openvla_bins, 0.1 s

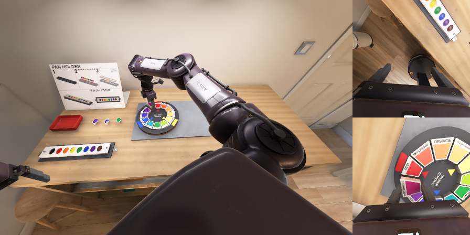R -168 -93 793, 0 64 77, 55 64 -53, 49. L -447 218 334, 0 64 77, 72 -53 45, 110. Base. Head -44 50. Camera 625, 0 -64 -77

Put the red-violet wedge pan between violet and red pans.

127 129 129 128 128 128 84 128 128 128 128 128 128 255 128 128 128 128 128
